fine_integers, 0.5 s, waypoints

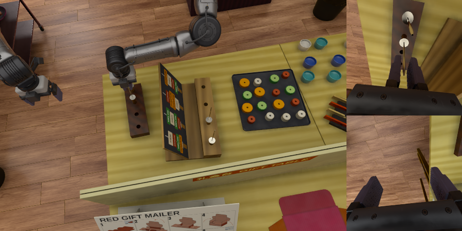R 376 -413 287, 0 0 -100, 0 100 0, 94. L 316 -122 193, -1 0 -100, 0 100 0, 16. Base. Camera 877 36 1047, -41 1 -91, 15 99 -5
37632,-41337,28698,7,-31415,18,9400,31575,-12178,19262,21,-31364,-2,1564,0,0,0

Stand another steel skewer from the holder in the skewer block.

37651,-41334,28707,8,-31419,15,9400,31559,-12207,17317,7,-31416,0,0,-14,-1,4
